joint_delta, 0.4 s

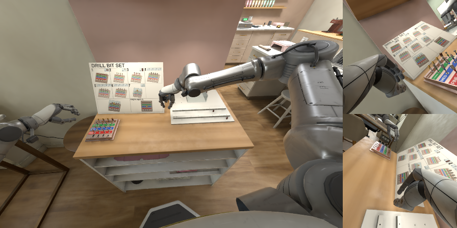R joints 86 65 -93 120 75 -33 23, 617 -111 89, 3 3 -100, 52 85 4, 6, tips 16 34 135, 17 66 136, 7 48 80, -11 43 71. L joints 13 56 -3 108 81 -40 -20, 669 382 76, 47 -33 -82, -67 47 -57, 15, tips 16 -35 134, 24 -66 136, 6 -66 135, -11 -67 131. Torso joints 638. Base. Head -14 45. Camera 134 -19 519, 68 -17 -71, -24 -97 0

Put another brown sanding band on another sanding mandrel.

R481608535464809467096501t500500500i500501500m500500500r500500500 L500500499500499500501499t500501501i500500500m500500501r500499500 B500500500 E501500
